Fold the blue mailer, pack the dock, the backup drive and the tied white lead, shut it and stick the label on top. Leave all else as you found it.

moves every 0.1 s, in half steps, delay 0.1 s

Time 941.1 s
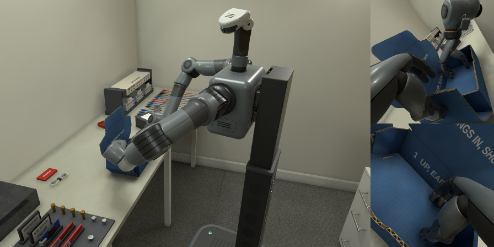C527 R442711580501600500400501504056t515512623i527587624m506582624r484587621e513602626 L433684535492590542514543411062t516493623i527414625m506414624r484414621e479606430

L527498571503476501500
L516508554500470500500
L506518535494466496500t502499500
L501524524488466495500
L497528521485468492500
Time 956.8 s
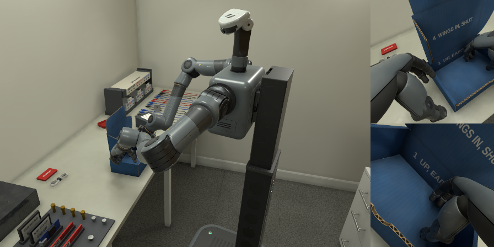C527 R442711580501600500400501504056t515512623i527587624m506583624r484587621e513602626 L439686529528592527589486456062t517493623i527414625m506414625r484413621e484612427

hold
hold
R510508502e501494502
R510480502e500466504
R504446503t500497500e499444507 L497502504
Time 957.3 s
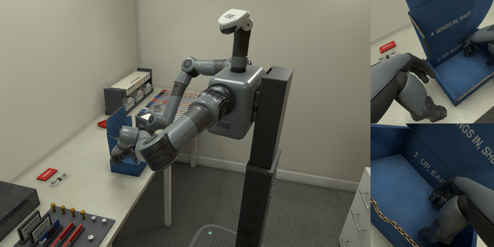C527 R443710580502600500400502504060t517510624i527586624m506586624r484587621e513601626 L439687529529593524588484456062t517493623i527414625m506414625r484413621e484611428

R500416504e505422509 L504500507497500499500
R507412514500498500500 L521500528486502503500
R513420529501494502500 L532504553472502507500
R520442557499490503500 L537512573467500510500
R525458579497488504500 L540516583469500514500
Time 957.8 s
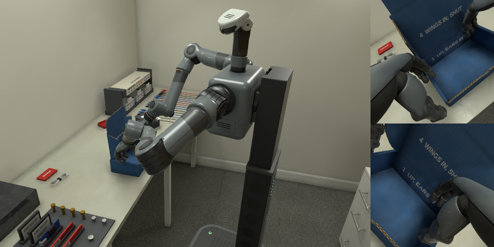C527 R445690585501600500400501501061t517508624i527586624m506586625r484587621e517584631 L443687536526596511589481458062t517493623i527414625m506414625r484413621e480618433

R520470593493490504500e567480558 L543524588475500517500
R513478597487492505500 L542532582481500521500
R509482597482494505500 L531552552493500517500e496550563
R504484597482494505500 L515572521501500511500e511534526
R495484588479498504500 L498572505
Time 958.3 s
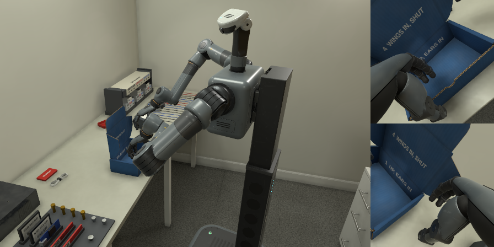C527 R449683610496599489400496493061t517508624i527586624m506586625r484587621e536581646 L452697555511599495591488461062t517493623i527414625m506414625r484413621e473637455

R482488574478502500500 L487560500
R460496554474508497500 L488544499
R444502531470514495500 L496536500
R451512505470520495500 L500532500
R467520488473524496500 L501530497m500499500
